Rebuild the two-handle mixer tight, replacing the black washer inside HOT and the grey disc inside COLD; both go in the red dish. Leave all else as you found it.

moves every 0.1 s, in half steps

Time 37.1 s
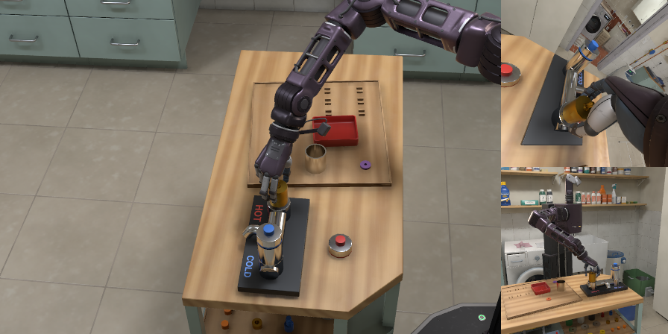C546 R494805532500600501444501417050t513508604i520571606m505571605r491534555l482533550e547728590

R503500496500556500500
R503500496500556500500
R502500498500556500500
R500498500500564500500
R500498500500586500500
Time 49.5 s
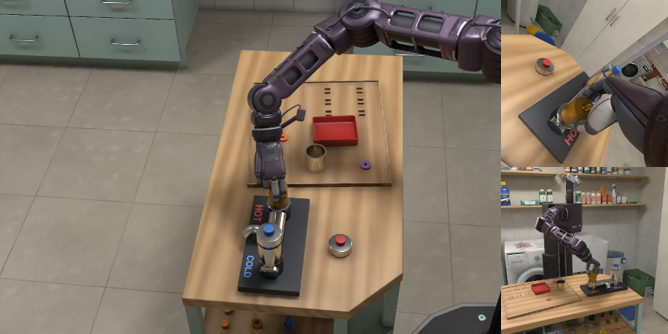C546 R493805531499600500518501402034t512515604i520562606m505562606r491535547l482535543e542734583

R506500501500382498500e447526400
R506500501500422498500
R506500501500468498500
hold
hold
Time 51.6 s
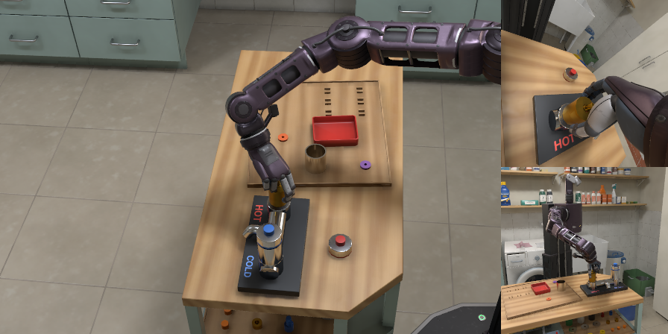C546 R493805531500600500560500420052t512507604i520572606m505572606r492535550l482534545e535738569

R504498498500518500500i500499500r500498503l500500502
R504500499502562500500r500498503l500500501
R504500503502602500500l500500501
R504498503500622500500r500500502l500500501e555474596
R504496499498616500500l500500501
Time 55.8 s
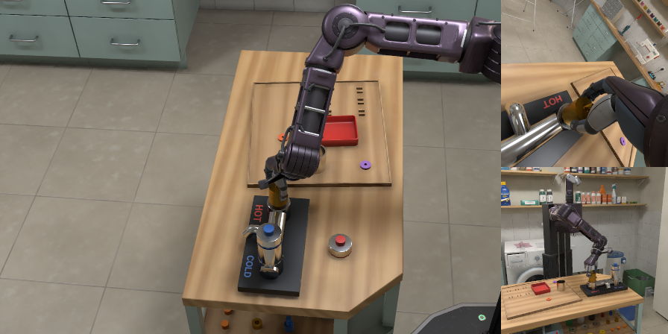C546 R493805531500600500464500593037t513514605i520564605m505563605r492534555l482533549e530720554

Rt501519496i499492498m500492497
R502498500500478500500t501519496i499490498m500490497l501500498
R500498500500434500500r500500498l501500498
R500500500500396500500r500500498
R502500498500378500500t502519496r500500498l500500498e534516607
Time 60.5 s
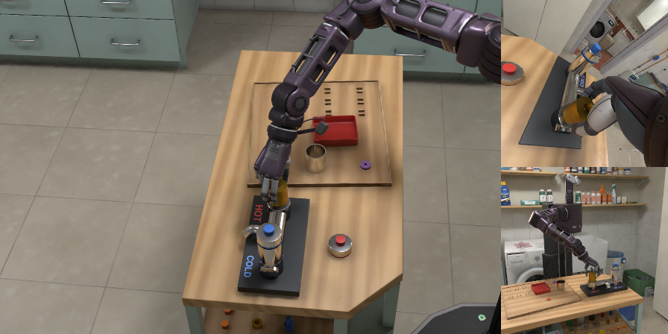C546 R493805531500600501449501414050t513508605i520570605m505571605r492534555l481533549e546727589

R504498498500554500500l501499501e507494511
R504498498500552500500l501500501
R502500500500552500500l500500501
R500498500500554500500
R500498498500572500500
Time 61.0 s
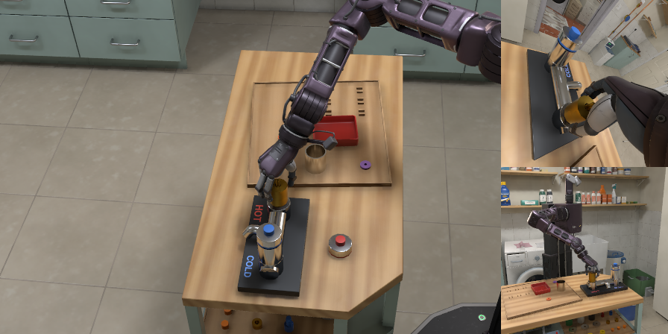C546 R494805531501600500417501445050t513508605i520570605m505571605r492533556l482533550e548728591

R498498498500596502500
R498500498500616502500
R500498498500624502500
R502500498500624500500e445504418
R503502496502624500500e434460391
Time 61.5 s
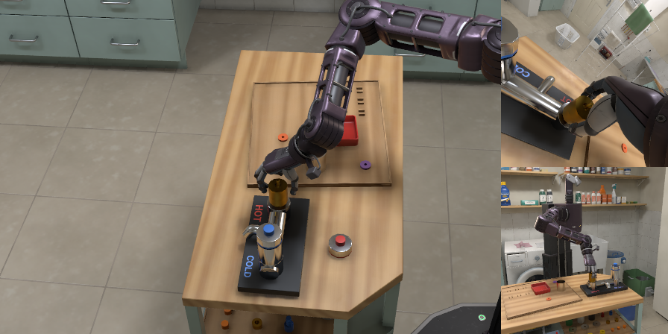C546 R494805531501600499406501534050t513508605i520570605m505571605r492533556l482533550e540734581

R502500498502624500500
R500496500504626499500
R498494502504598499500e468444389
R498492500502552502500
hold
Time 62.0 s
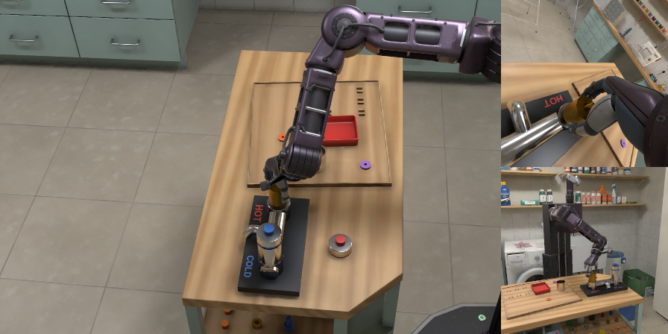C546 R493805531500600500463500593050t513508605i520570605m505571605r492533556l482533550e530721555

hold
hold
Rt500505500i500494500m500495500
hold
R502498500m500495500
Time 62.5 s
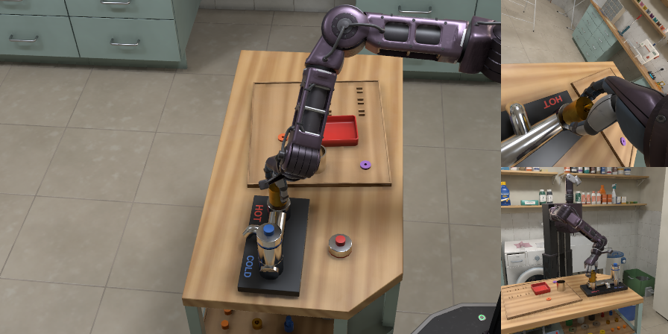C546 R493805531500600500464500593043t513511605i520566605m505568605r492533556l482533550e530721555

Rt500504500i500495500m501495500
Rt500504500i500496500m501495500
Rt500499500i500496500m500495500
Ri500501500m500495500
Rt500506499i500498500m500498499r500500499
Rt501514498i500495499m500496498r500500498l500500498
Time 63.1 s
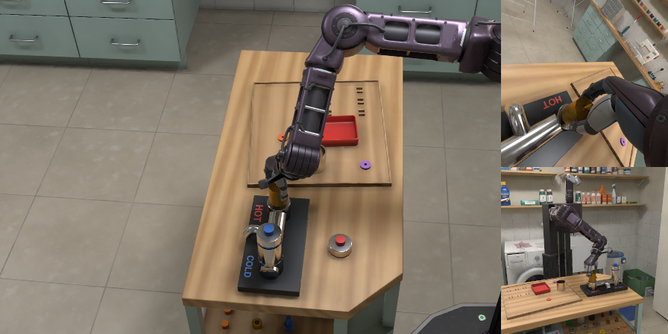C546 R493805532500600500464500593037t513512605i520563605m506562605r492533555l482533550e530721555

Rt501519497i499493499m500494498r500500497l501500498
R502500500500490500500t501514498i499495499m500495498
R500500500500448500500i499493499m500493498r500500498l501500498
R500500500500406500500t501513498r500500498
R502500500500380498500t501515497r500500498l500500498e530508595
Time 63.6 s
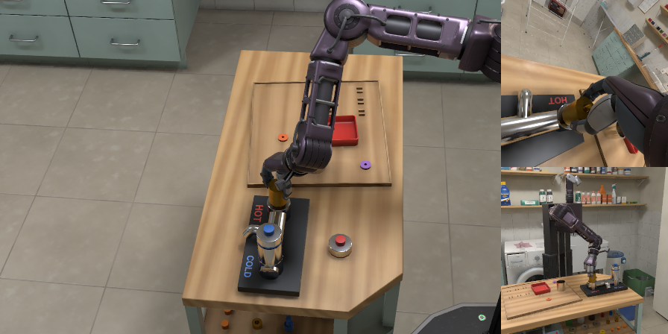C546 R493805531500600500429500571035t513514605i520562605m505561605r492533552l482533547e531719561

R504500498500376498500t501518496i500492498m500492498r500500498l500500498e548540627
R504500498498374500500t501519496i499491498r500500498e561558633
R502500498498376502500i499490498m500491498r500500498l500500498
R502500498498376502500r500501498
R504500498500382500500t500518496l500501498e539504555
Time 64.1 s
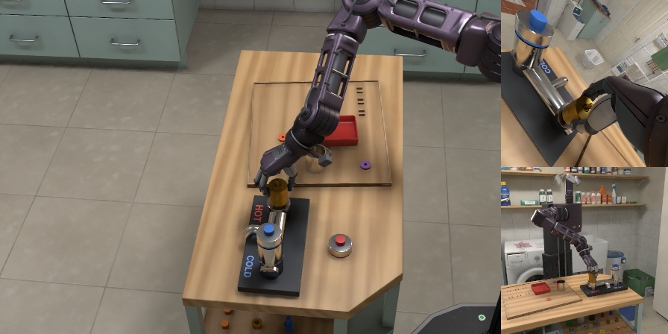C546 R493805531500600501404500473035t514515604i520562605m506562605r492534549l482533544e544726586

R504500498500410500500
R504500498498436500500
R504500498498450498500r500501499l500501499
R504500498500456498500e488474483
R502500500500458500500e495490493
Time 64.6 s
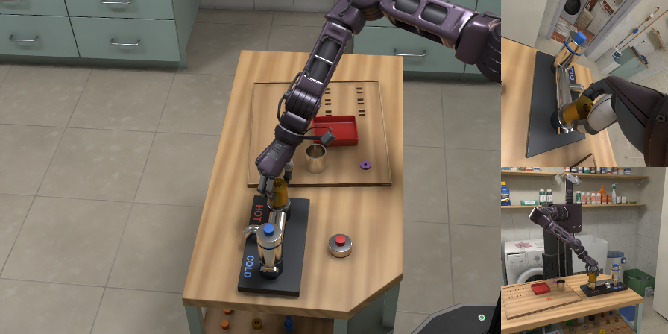C546 R493805531500600500430500428035t512515604i520562605m506562605r492535548l482535543e545722588

R502500500500456500500
R504500499500448500500t501512498i499493499m500493498r499501499
R504500499500442500500t500514498i499492499m499492498
R504500499500438500500t500516497i499491498m499491497
R504500498500430500500t500517496i499489498m500490497
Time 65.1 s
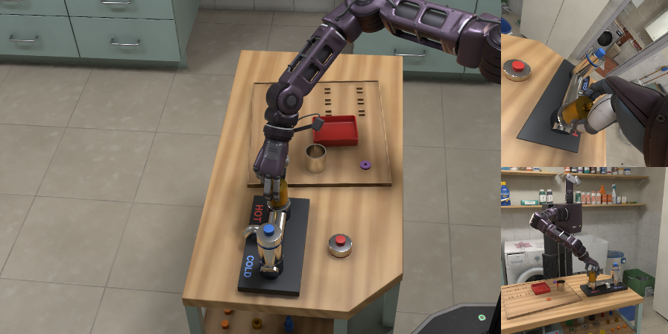C546 R493805531500600500469500405035t513515604i520563605m505562605r491536547l482535543e546730589

R504500498500410500500
R504500499500388500500i499490498
R506500499500376500500t500516497m500491498e446530408
R506500499500388500500t501517496
R506500499500430500500
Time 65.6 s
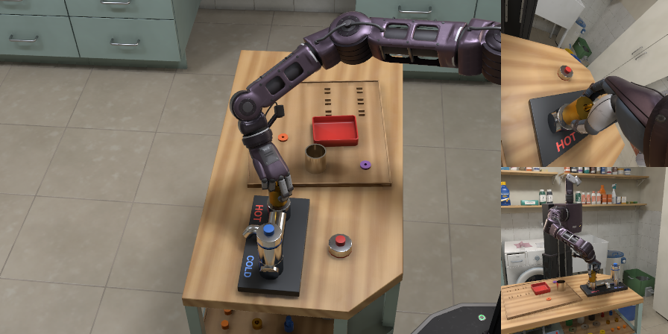C546 R493805531501600499555499417035t512514604i519562605m505561605r491536547l482535543e536737572

Rm500491497
Rt501519496
R504500501
R504498499500500500500
hold
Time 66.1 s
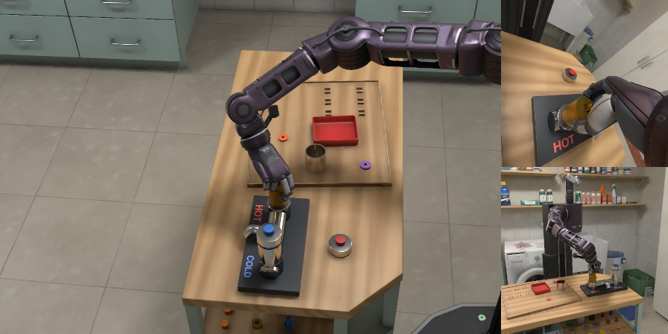C546 R494805531501600499559498420035t512514604i519562605m505561605r491536547l482535543e535738569

hold
hold
hold
R504498499500500500500
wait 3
Rt501512498i500495499m500495498
Rt500502500i500499500m500499500
Rt500498500i500502500m500502500
Rt500496500i500504500m500504500
Rt500494500i500508500m500509500r500499501l500500501
R502498498t501494500r500498503
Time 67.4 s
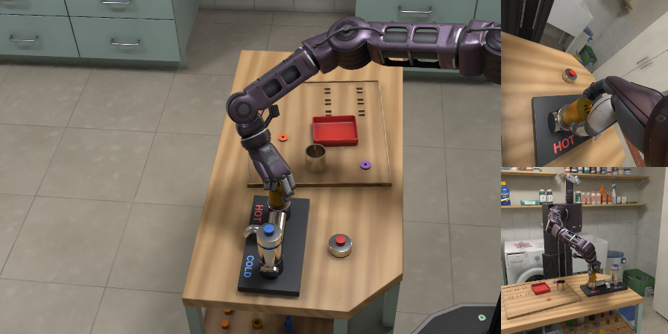C546 R494805531501600498559498420046t512509604i520567605m505568605r491535547l481535543e535738569

Rt501498500r500499505l501498504
Rl501497504
R502500500502516502500r500500502l501498505
R502500502504560501500r500500502
R502500504504600501500
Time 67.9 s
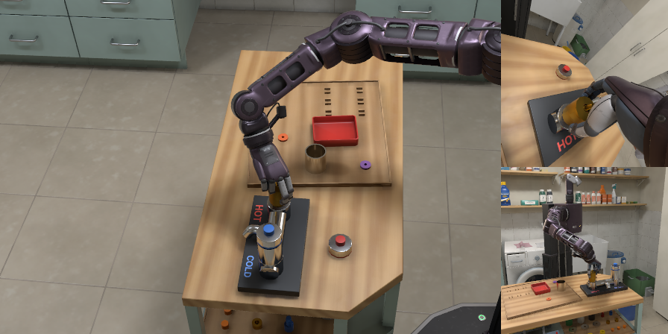C546 R493805531500600501537500407050t513508604i520570605m505571605r491534553l482532549e537738574

R504498503502622500500r500500502l500500501e555472596
R504498499498616500500r500500502l500500501
R503496496498594502500
R501496496498572502500e520468528
R502498498500560500500r500500501
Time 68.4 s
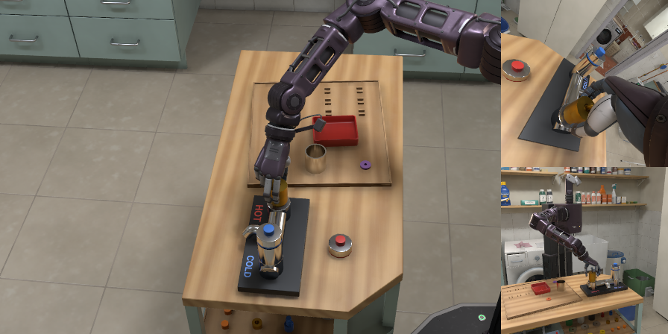C546 R494805531500600501458501409050t513508604i520570605m505571605r491534555l482532550e546731589

R502500500500558500500
R504500499500556500500e505486509
R504498498498554500500
R502500498500556500500
R500498498500556500500
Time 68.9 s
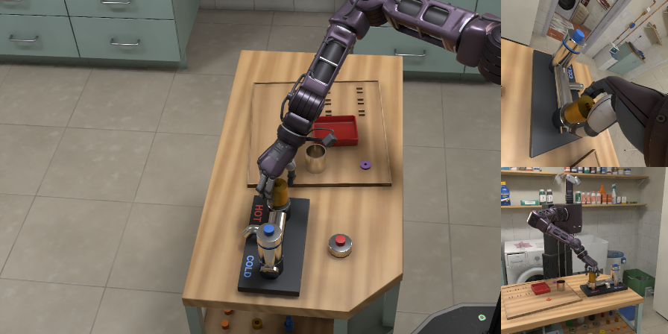C546 R494805531501600501421501438050t513508604i520570605m505571605r491534555l482533550e548728591

R500498498500570500500e506532503
R500498500500594500500
R500498500500612502500
R498498498500622502500e459522445
R499500496500622502500e449508428
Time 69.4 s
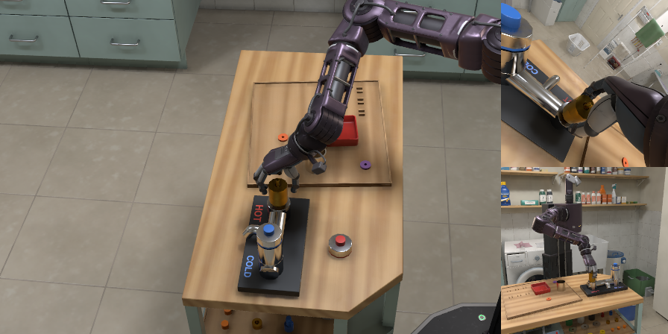C546 R494805532501600499402501520050t513508604i520570605m505571605r491534555l482533550e544735586

R501502494502618500500e438472405
R503500496502612500500e433430382
R500496500504616499500
R499494504504612499500e460426374
R500494502502574500500
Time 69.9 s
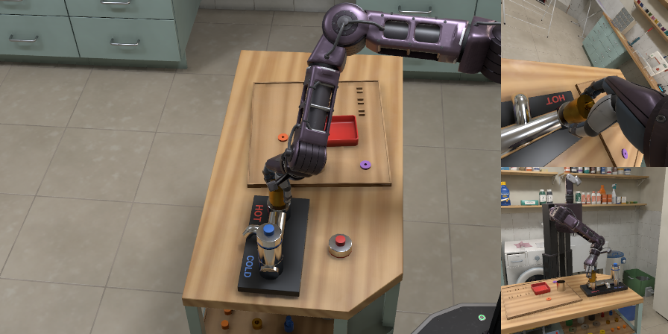C546 R494806531500600500458500591050t513508604i520570605m505571605r491534555l482533550e531723559

hold
R502496502500508500500
hold
hold
Rt500502500i500498500m500499500
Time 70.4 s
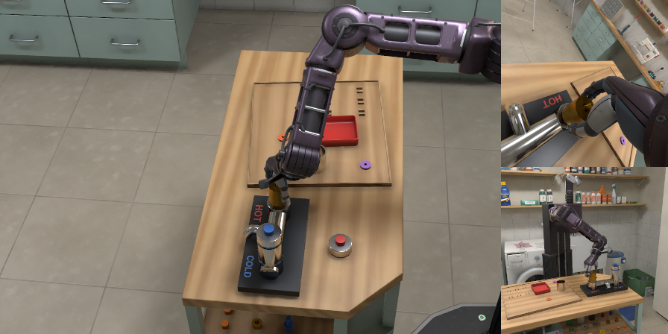C546 R494805531500600500465500594050t513508604i520570605m505571605r491534555l482533550e530721556

Rt500506500i500495500m500495500
R502498498
Rt500505500i500495500m500495500
Rt500504500i500495500m500495500
Rt500504500i500495500m500495500
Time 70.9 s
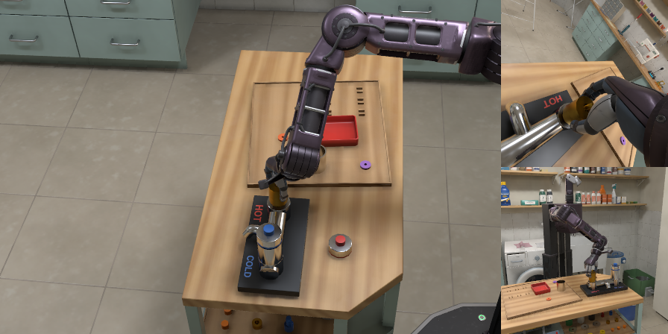C546 R493805531500600500465500594038t513514604i520564605m505564605r491534555l482533550e530721555

Rt500499500i500501500m500495500
Rt500504500i500498500m500499500
Rt500511498i500495499m500496498r500500498l500501499
Rt501516497i499492499m500494498l501500498
Rt501512498i499494499m500495498r500500498
R500498500500470500500t501512498i499492499m500493499r500500498l501500498e504488514
R500498502500424500500t501512498r500500498l501500498
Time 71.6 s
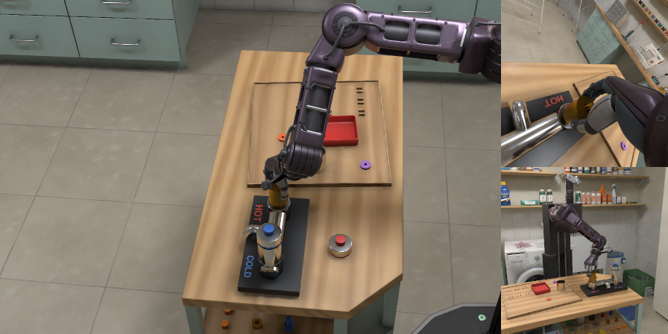C546 R493805531500600500453500588035t513515604i520563605m505563605r491534553l483533548e530720556

R502500502500390500500t501513498r500500498e524490580
R502500500500378500500t501515497r500500498l500500498e539526614
R502500498500376500500t500516497i499492499m501493498r500500498l500500498e555554632
R502500498498376500500t500518496i499491498m501492497r500500498
R502500498498378500500r500501498l500501498
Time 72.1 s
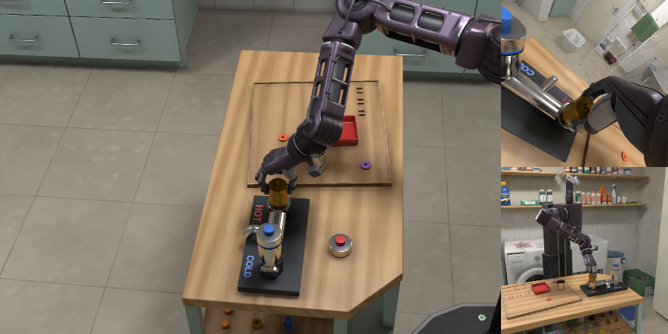C546 R493805531501600500401501515035t514515604i520563605m505563605r492534550l482533545e540725580

R502500498500378500500r500501498e550514572
R502500498500396502500
R502500500498424502500
R502500498498446500500m500491498r500501499l500501499
R502500498500454500500e490476487
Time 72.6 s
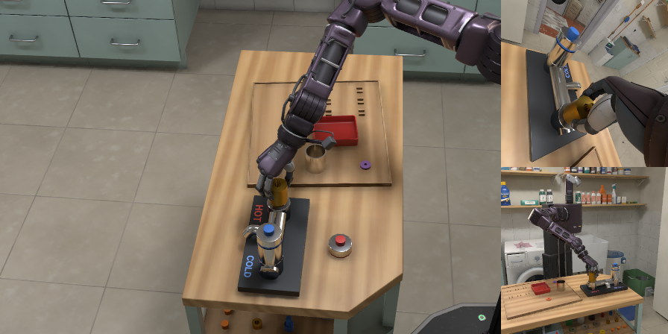C546 R493805531501600500422500438035t513516604i520563605m505563605r492535548l482534543e546724589

R502500498500456500500e493480489
R500500498500454500500e495504495
R500500498500450500500
R502500498500446500500
R502500498500442500500
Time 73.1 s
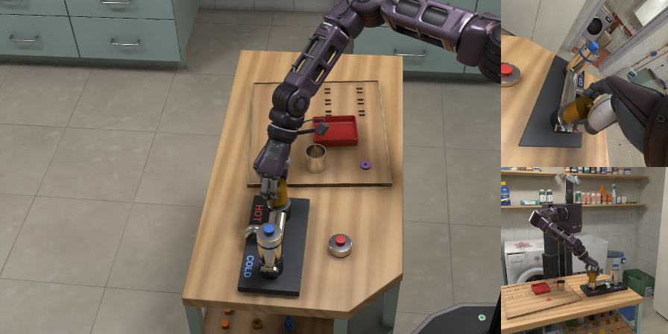C546 R493805531501600500454501411035t513515604i520563605m505563605r492536548l482535543e546727589

R501498496500442500500e504558499
R503498496498456502500
R504498498498478502500
R502486498
R502470498
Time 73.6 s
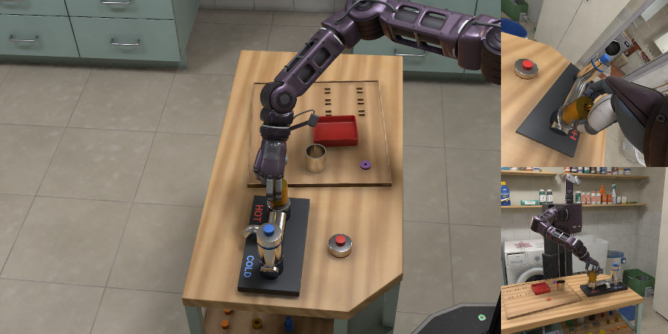C546 R493804531500600500477500403035t513515604i520563605m505563605r492536548l482535543e546734589

R502456498
R504452498
R502446500500508500500
R502442500500518500500
R493442505500528500500
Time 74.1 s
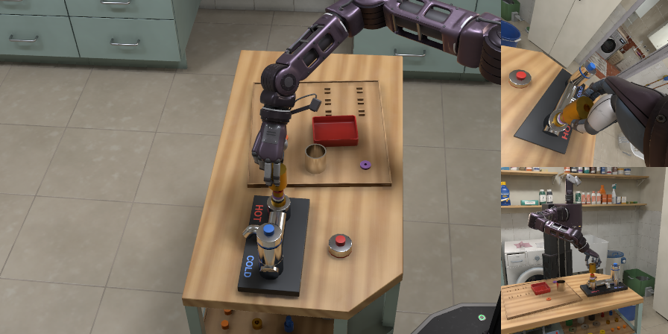C546 R493791531500600500470500405035t513515604i520563605m505563605r492536548l482535543e548730592

R484448514500534500500
R467464528500536500500
R454482538500540500500t502518496r500501499
R445504545500542500500e496496499
R442522550502546500500e491498491
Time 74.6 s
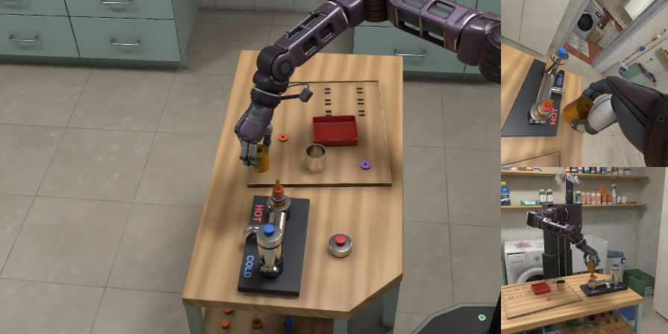C546 R483787540500600500440500420035t513515604i520563605m505563605r492536547l482535543e550727593

R449544545502546500500e488506487
R460564535500546500500e484512484
R471582524500532502500e479526476
R476596519500516502500
R482600516
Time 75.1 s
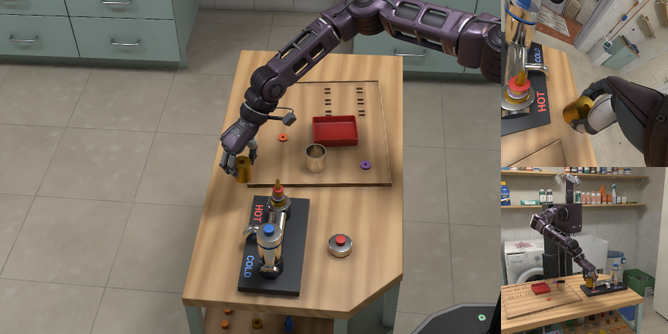C546 R473805548501600499421500439035t513515604i520563605m505563605r492536547l482535543e546731589

R484594516
R489574511
R495552507
R500528502
hold
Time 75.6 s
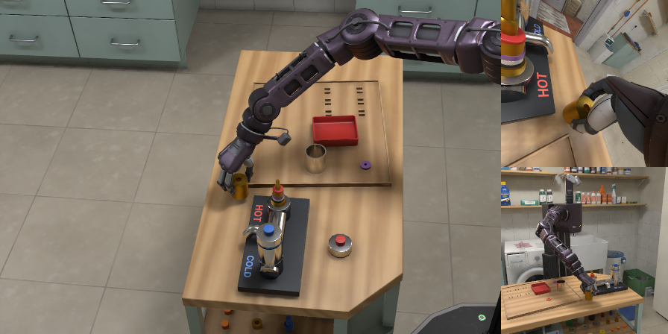C546 R471820550500600500421500439035t513515604i520563605m505563605r492536547l482535543e543743583

hold
hold
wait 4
R504502498
R504510499
R504514499
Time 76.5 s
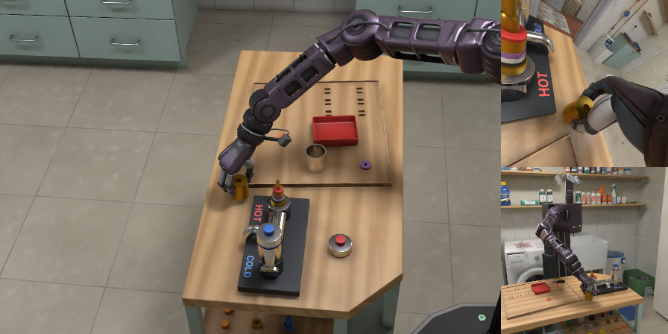C546 R471821550500600500421500439035t513515604i520563605m505563605r492536547l482535543e543744582

R502514500
R502506498
hold
hold
hold
R502498498t501509499i499495500m500496499
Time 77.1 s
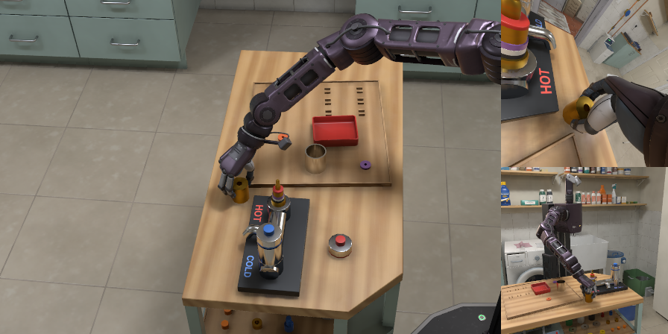C546 R471823550500600500421500439035t513515604i520563605m505563605r492536547l482535543e543745581

Rt501500500i500499500m500499500
Rt500498500i500502500m500502500
Rt500496500i500504500m500504500
R504498499t499492500i500509500m500510500r500500501l500500501
Rt499492500i500508500r500497503l500499504
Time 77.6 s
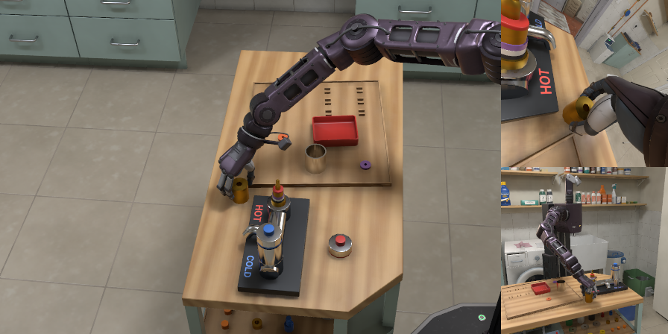C546 R471823550500600500421500439048t513509604i520569605m505569605r492536547l482535543e543745581

Rt499495500m500506500r500499504l500499503
Rr500498506l501499505
R502488498
R502470498r500499504l500499503
R504446498l500499502
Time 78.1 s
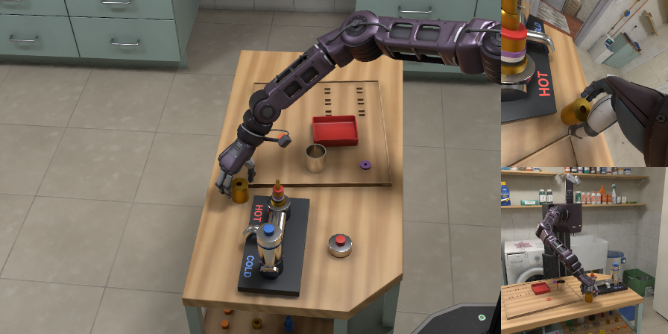C546 R471820550500600500421500439054t512506604i520573605m505573605r492534554l482533549e543744582

R509426495r500500502l500500501e507446527
R517414488e512436531
R524406481
R533410474
R540420469
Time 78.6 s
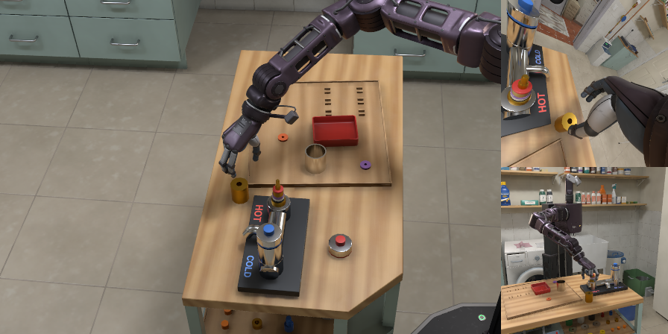C546 R476799546500600500421500439054t512506604i520573605m505573605r492534556l482533550e547730590

R549438459
R556460453
R562478446
R560490448
R553498455
